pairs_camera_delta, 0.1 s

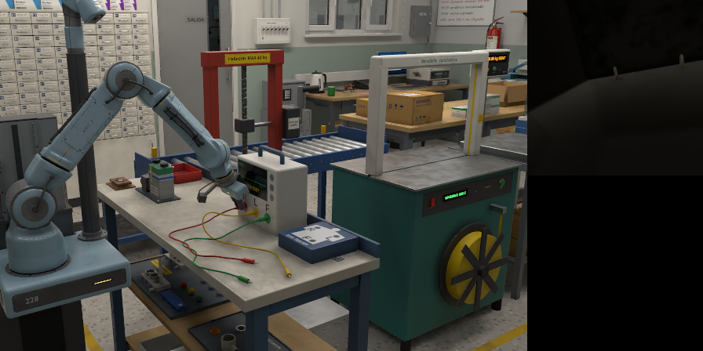R -77 90 1707, 37 81 46, 55 22 -81, 11. Base. Camera 587, 0 -97 -26

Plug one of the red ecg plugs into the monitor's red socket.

position x=+0 y=+0 z=+0 grip=+12 | base forward=+0 left=+0 turn_left=+0.0
